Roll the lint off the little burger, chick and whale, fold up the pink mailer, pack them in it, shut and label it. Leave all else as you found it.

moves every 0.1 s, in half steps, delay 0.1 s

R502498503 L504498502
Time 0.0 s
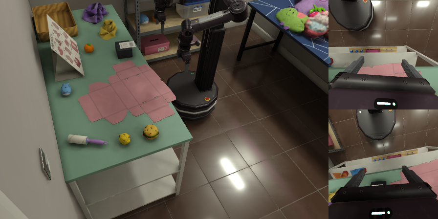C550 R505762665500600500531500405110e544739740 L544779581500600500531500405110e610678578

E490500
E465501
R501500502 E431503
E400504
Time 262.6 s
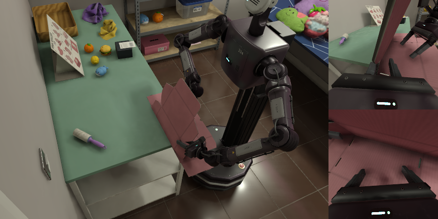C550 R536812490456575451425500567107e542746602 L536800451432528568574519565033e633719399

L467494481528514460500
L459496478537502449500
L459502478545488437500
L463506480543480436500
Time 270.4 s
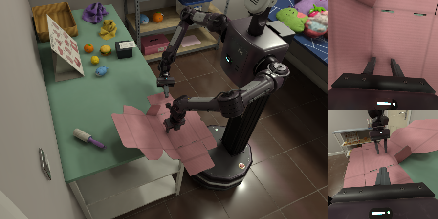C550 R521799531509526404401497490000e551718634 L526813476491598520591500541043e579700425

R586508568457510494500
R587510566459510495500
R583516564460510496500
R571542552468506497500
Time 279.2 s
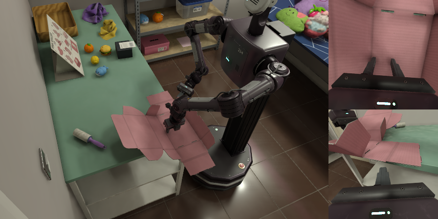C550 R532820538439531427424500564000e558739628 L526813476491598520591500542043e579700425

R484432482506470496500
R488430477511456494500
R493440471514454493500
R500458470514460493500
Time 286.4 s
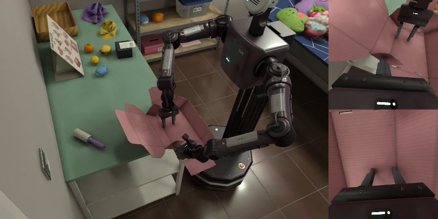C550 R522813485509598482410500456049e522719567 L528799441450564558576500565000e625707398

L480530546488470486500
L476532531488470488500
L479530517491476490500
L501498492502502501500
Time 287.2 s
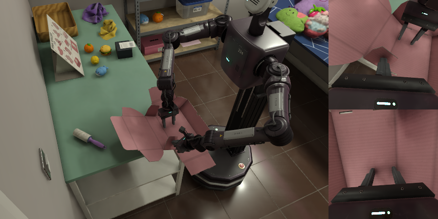C550 R522813485509598482410500456049e522719567 L528800445449569551570500571000e624706398

L509492449511516509500
L514486458508512506500
L519478467
L512482481
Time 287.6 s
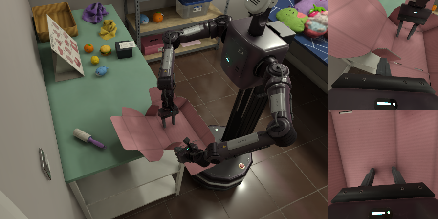C550 R522813485509598482410500456049e522719567 L530798434451561563579500562000e626706398

L504492495
hold
hold
hold
L538506514523500512500
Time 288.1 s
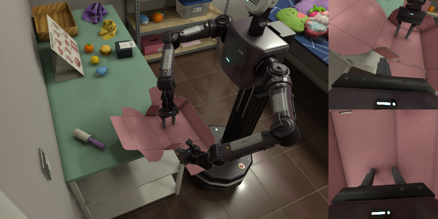C550 R522813485509598482410500456049e522719567 L532796432451561563579500562000e629705397

L576510526546502524500
L594516525546496529500
L593520523537490529500
L591524522528480527500
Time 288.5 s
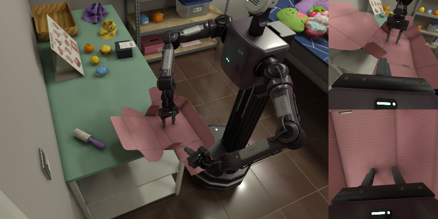C550 R522813485509598482410500456049e522719567 L545798436444536575579495561000e638713398

L590524519518474523500
L592520518505470513500
L594518514492470499500
L595518513482476481500
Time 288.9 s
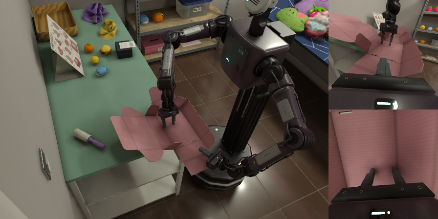C550 R522813485509598482410500456049e522719567 L565803440427517567567499574000e651719400

L593518516476482470500
L571520526481490474500
L544522539491498485500
L506516551498500495500
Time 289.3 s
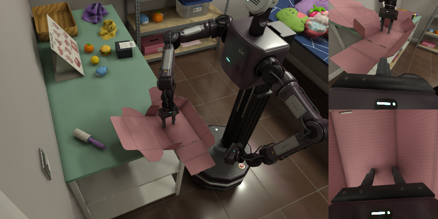C550 R522813485509598482410500456049e522719567 L585807443423538551556500583000e664707402

L479504554499500497500
L461480531496502494500
L454462502492506488500
L451460496489508484500
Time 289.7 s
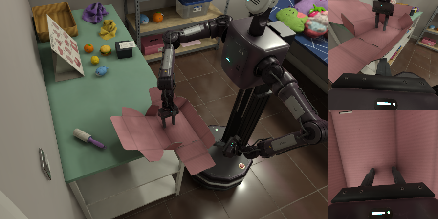C550 R522813485509598482410500456049e522719567 L583808453424541551556500583000e663708401

L451464507489510484500
L453474517486514481500
L457484525483516479500
L461494531482520481500
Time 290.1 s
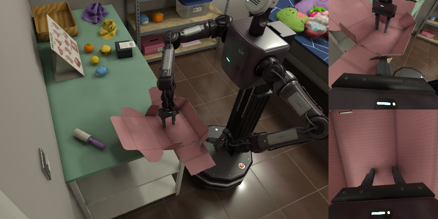C550 R522813485509598482410500456049e522719567 L572800453435556552562500578000e665704401

L468500534484524482500
L473506538484526482500
L476512540483528484500e423522486
L484516543480532485500e415522490
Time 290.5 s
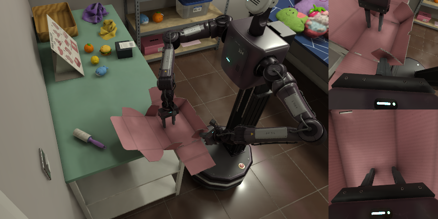C550 R522813485509598482410500456049e522719567 L565799459450569553573500568000e655709399

L491520542478536486500e413522495
L502524540481532489500
L508518527487520494500
L505494485507488503500
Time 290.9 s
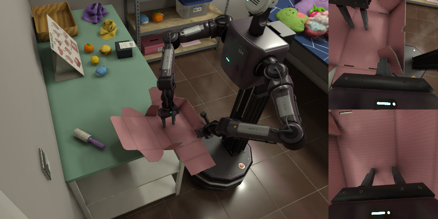C550 R522813485509598482410500456049e522719567 L562804469473582551589500546000e637713398

L502468440526456516500
L523470423535446524500
L544482428532450527500
L543482447520468519500
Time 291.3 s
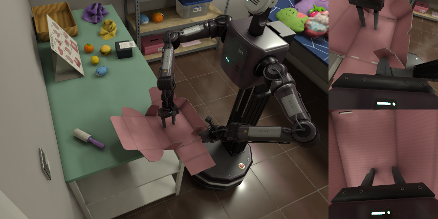C550 R522813485509598482410500456049e522719567 L565800460455571554576500565000e654708399

L531476470511490509500
L516478489527500518500
L511484500549502532500
L515488500555500539500
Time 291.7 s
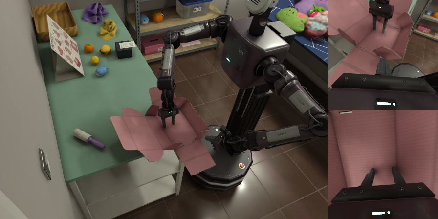C550 R522813485509598482410500456049e522719567 L572796452439555557567497574000e667702402

L517488496552494540500
L519494495531478539500
L521498492503456538500
L522502484482438527500
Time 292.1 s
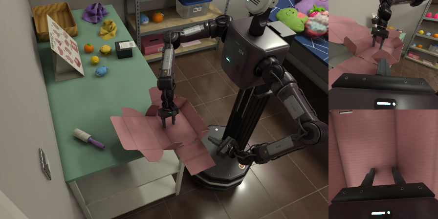C550 R522813485509598482410500456049e522719567 L575793451427517567566490574000e660711401

L522504479471432511500
L521510476480434491500
L525520478498436473500
L529544482512452468500
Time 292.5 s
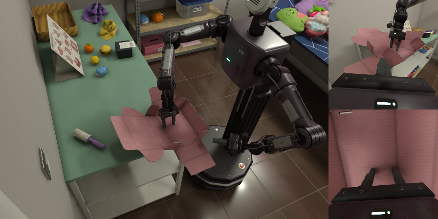C550 R522813485509598482410500456049e522719567 L581794447403513521523510597000e661719403

L529570489516472474500
L514592493511486485500
L494606499e481580529
L454580502
